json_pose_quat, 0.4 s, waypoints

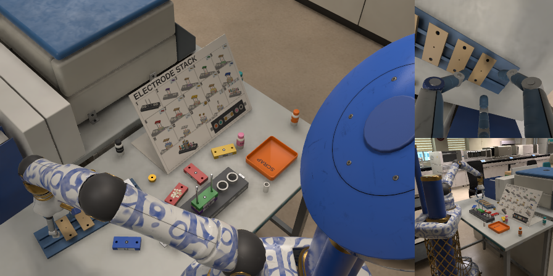R 546 -250 918, 0 0 -100, 85 52 0, 60, tips 0 -38 147, 33 19 147, -33 19 147. Base. Camera 173 466 2111, -5 -64 -77, -100 8 0
{"arm": {"position": [0.546, -0.250, 0.918], "rotation": [0.001, -0.490, -0.872, 0.002], "gripper": 0.060, "thumb": [0.000, -0.038, 0.147], "index": [0.033, 0.019, 0.147], "middle": [-0.033, 0.019, 0.147]}, "base": [0.000, 0.000, 0.000]}

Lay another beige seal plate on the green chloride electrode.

{"arm": {"position": [0.547, -0.246, 0.875], "rotation": [0.001, -0.488, -0.873, 0.002]}}
